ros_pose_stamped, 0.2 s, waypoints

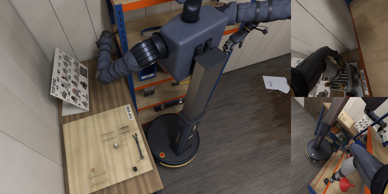R 18 -467 242, 0 0 -100, 13 99 0, 96, tips 15 -12 123, 21 106 124, 4 106 125, -13 107 122, -28 104 102. L 624 208 189, 0 1 -100, -100 -7 0, 21, tips 15 -29 124, 24 -64 126, 7 -65 125, -10 -40 66, -22 -39 59. Base. Camera -430 560 1135, 47 -30 -83, -59 -81 -4
right_pose: {position: {x: 0.0177, y: -0.4667, z: 0.2421}, orientation: {x: -0.066, y: -0.998, z: -0.002, w: 0.001}}
right_gripper: {position: 0.0960}
right_thumb: {thumb_x: 0.0150, thumb_y: -0.0120, thumb_z: 0.1231}
right_index: {index_x: 0.0211, index_y: 0.1057, index_z: 0.1242}
right_middle: {middle_x: 0.0040, middle_y: 0.1062, middle_z: 0.1253}
right_ring: {ring_x: -0.0125, ring_y: 0.1067, ring_z: 0.1216}
right_little: {little_x: -0.0281, little_y: 0.1044, little_z: 0.1022}
left_pose: {position: {x: 0.6238, y: 0.2083, z: 0.1888}, orientation: {x: -0.733, y: 0.680, z: 0.002, w: 0.003}}
left_gripper: {position: 0.0206}
left_thumb: {thumb_x: 0.0152, thumb_y: -0.0287, thumb_z: 0.1244}
left_index: {index_x: 0.0242, index_y: -0.0638, index_z: 0.1256}
left_middle: {middle_x: 0.0066, middle_y: -0.0648, middle_z: 0.1251}
left_ring: {ring_x: -0.0098, ring_y: -0.0404, ring_z: 0.0659}
left_little: {little_x: -0.0216, little_y: -0.0392, little_z: 0.0591}
base: {forward: 0.0000, left: 0.0000, turn_left: 0.000}

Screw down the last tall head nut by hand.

right_pose: {position: {x: 0.0178, y: -0.4667, z: 0.2421}, orientation: {x: -0.066, y: -0.998, z: -0.002, w: 0.001}}
right_thumb: {thumb_x: 0.0149, thumb_y: -0.0119, thumb_z: 0.1231}
right_index: {index_x: 0.0211, index_y: 0.1056, index_z: 0.1243}
right_middle: {middle_x: 0.0039, middle_y: 0.1062, middle_z: 0.1253}
left_pose: {position: {x: 0.6242, y: 0.2091, z: 0.1879}, orientation: {x: -0.733, y: 0.680, z: 0.001, w: 0.000}}
left_gripper: {position: 0.0122}
left_thumb: {thumb_x: 0.0152, thumb_y: -0.0326, thumb_z: 0.1244}
left_index: {index_x: 0.0236, index_y: -0.0579, index_z: 0.1256}
left_middle: {middle_x: 0.0066, middle_y: -0.0598, middle_z: 0.1251}
left_ring: {ring_x: -0.0098, ring_y: -0.0406, ring_z: 0.0660}
left_little: {little_x: -0.0214, little_y: -0.0393, little_z: 0.0591}
base: {forward: 0.0000, left: 0.0001, turn_left: 0.000}
